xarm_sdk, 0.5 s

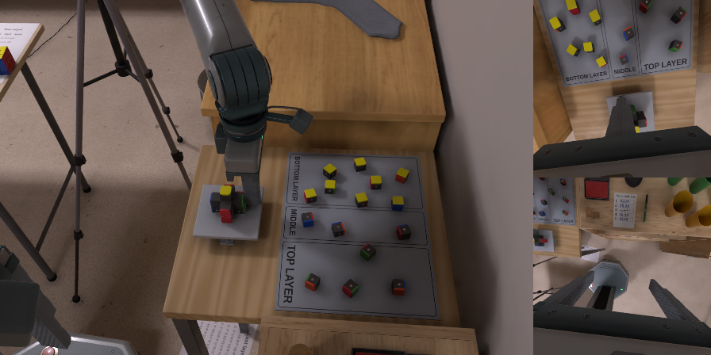R 422 -131 1196, 0 0 -100, 0 -100 0, 128. L 501 320 908, 0 0 -100, 8 -100 0, 0. Base. Camera 648 -196 1603, -14 62 -77, 98 17 -5
right.set_servo_cartesian([422.0, -131.2, 1196.3, 179.9, 0.1, 0.0])
right.set_gripper_position(850)
left.set_servo_cartesian([501.0, 320.2, 908.1, -179.9, 0.2, 4.6])
left.set_gripper_position(0)
base.move(0.0, 0.0, 0.0)

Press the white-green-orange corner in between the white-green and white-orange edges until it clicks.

right.set_servo_cartesian([422.1, -131.1, 1196.3, 179.9, 0.1, 0.0])
left.set_servo_cartesian([496.0, 324.9, 925.8, -179.9, 0.2, 4.6])
left.set_gripper_position(1)
base.move(0.1, 0.0, 0.0)
